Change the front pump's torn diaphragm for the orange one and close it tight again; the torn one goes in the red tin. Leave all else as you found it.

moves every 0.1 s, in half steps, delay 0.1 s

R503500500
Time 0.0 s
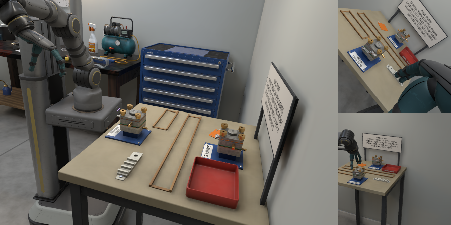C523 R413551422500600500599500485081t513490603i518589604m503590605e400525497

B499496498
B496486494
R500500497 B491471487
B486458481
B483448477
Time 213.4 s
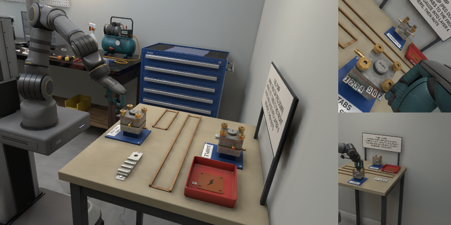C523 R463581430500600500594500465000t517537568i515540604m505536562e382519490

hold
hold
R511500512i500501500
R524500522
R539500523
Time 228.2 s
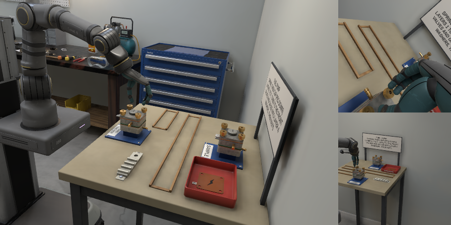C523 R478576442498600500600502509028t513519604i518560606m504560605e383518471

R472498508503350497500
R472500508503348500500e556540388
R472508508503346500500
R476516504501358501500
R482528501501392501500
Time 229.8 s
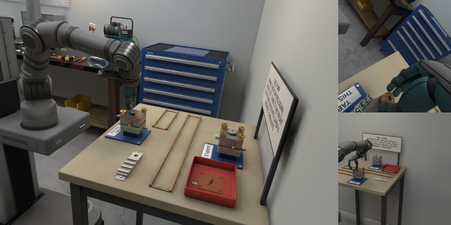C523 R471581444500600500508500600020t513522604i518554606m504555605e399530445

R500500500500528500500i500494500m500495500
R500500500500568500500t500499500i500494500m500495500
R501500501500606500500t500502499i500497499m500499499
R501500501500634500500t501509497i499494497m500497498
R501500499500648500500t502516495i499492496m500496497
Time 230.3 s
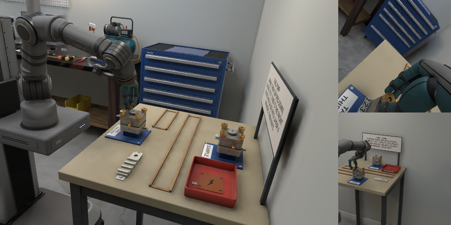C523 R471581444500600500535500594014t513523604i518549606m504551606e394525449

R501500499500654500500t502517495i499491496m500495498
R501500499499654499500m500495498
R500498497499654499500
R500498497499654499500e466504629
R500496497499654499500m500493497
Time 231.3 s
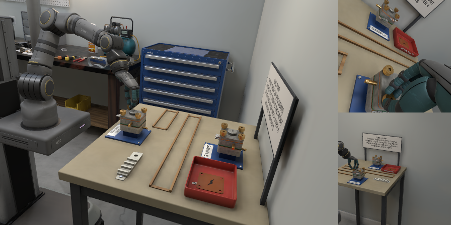C523 R472580445501600501566500425008t512529603i518548605m503553606e386524503

R496510496498610504500t501508498m501492497
R494510497500564503500i499492497
R493510498500528503500t503509497m501491497
Rt503509497
hold
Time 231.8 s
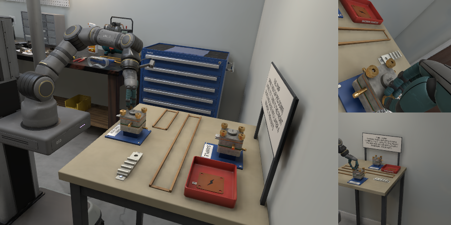C523 R473580444502600500504500400004t511532602i519544604m504554606e404538515

hold
R493508498t502505499i499496499m500495499
Rt500499500i500501500m500499500
R493506498m500501500
R493504498501498504500t500498500i500503500m500502499
R493490498501486504500t500497500i500503500m500502499
R494474494500468503500t500496501i500504501m500503500
R499466484500430503500t500488502i501515501m500505499
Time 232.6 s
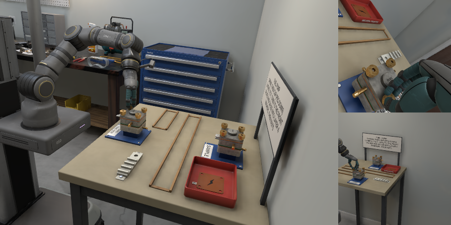C523 R473580444501600500504500400006t511532601i519545604m504556606e404538514

R509468475500394500500t501488502i499516501
R518482466501368501500t501492502i499511500m500502499
R522492459500356500500i499504500
R524500455500354500500t501499501i499500500
R524506452499352499500
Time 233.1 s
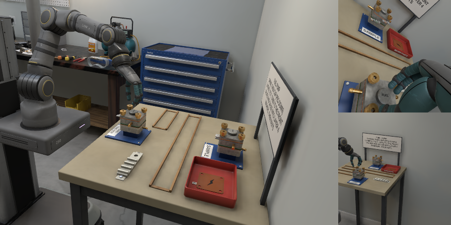C523 R474575440500600501565501424028t512520604i518560605m504560605e389523499

R524510452500352500500
R524510452499352499500e502520291
R522510457499350499500
R521512458500358497500
R513524468500390497500
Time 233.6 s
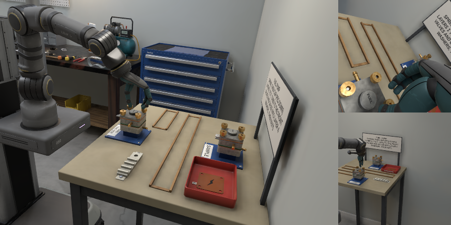C523 R479575431499600500597501524028t513519605i518560605m504560605e384520458

R508538479501428499500
R503534492501464499500
hold
hold
hold
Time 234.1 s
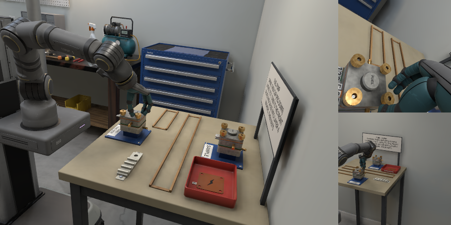C523 R480581427500600500579500561028t513519605i518560605m504560605e389530438

hold
Rt500505500i500496500m500495500
R500502500
Rt500505500m500495500
R500504500500502500500t500505500i500496500m500495500
R500502500500512500500t500504500i500496500m500495500
R500502500500528500500t500500499m500495500
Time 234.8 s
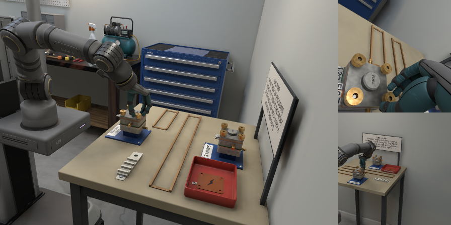C523 R480581427500600500579500561018t513524605i518556605m504555605e389530438

R501500501499566501500t500499500i500496500m499500500
R501500501499604501500i500496500
R500500500499634501500i500496500m500501499
R501502499500644500500t500503499i500500499m500498499
R500500497499640499500t501508498i500497499m501496499
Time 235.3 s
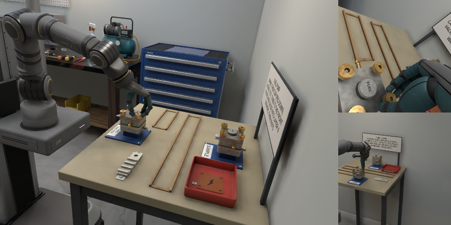C523 R480581428499600500598501519016t513524605i518551605m503553605e385522452

R502498496500632497500t501513496i500494497m500494498
R501496499499628499500t502515495i499491497m500492497
R502496496499630499500m500491497
R502496493496634498500t501510496m501489496
R500496492496642498500t500508498
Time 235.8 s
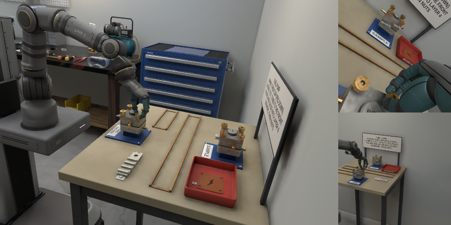C523 R481582428498600502576503435009t513531603i518549604m503555606e387519466

R497496491494640500500t500508497
R495496491494604500500t501509497m500488495
R492496494496562501500t503511496m500487495
R490496496
hold
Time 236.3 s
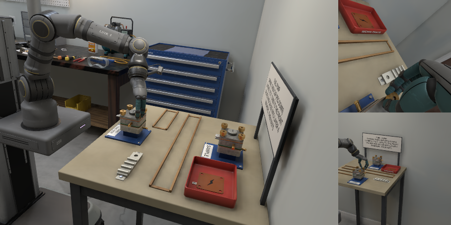C523 R482582428501600501510501401009t511529603i518546604m504555606e399523461

Ri500497499
Rt499508497
Rt499504499i500499500m500494498
R490494498t499500500i499500500m499500500
Rt500499500i499501500m500501500
R490494498t500498500i499502500m500501500
R489484497t500497500i500502500m501501500
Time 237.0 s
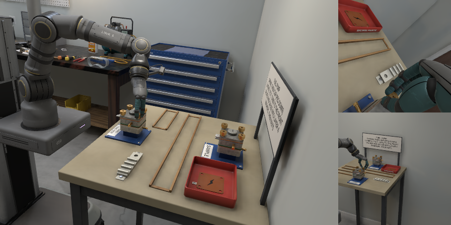C523 R482582428501600500504500400008t515531603i518546604m503556607e400524460

R490470496t499496500i500504499m500503499
R490448498500482503500t499489501i500512500m500508499
R494430503500450503500t498482501i499520500m500512499
R488422514500418500500t498479501i500523501m500515499
R473420526500398500500t499482501i500518501m500513500
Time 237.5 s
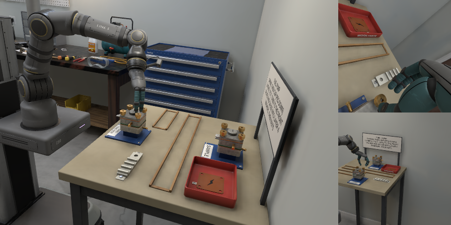C523 R481573428500600500516500401034t514517604i518563605m504566606e397522462

R459428542500388500500
R454434550499384501500t500494500m500504500
R454440550499386499500
R457444547499392499500
R467456537500416497500
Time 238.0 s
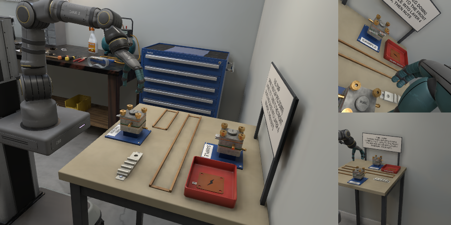C523 R473560436499600500579501439061t513503605i518576605m504576605e380517478

hold
R491488511501476499500
hold
hold
hold
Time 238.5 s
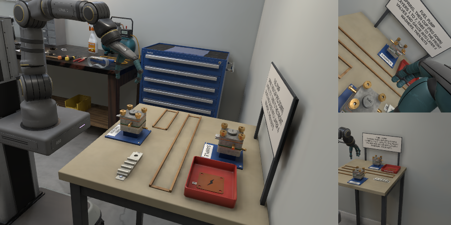C523 R469556440501600500594499465061t513503605i518576605m504576605e375518482

hold
hold
R501500499
hold
hold
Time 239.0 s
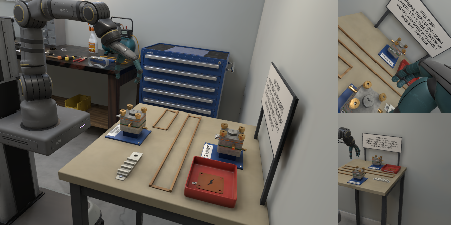C523 R469556440500600500594500465061t513503605i518576605m504576605e375517482

hold
hold
hold
hold
hold
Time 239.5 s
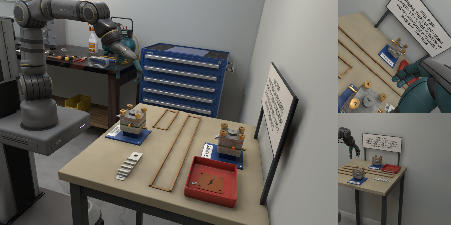C523 R469556440500600500594500465061t513503605i518576605m504576605e375517482

done
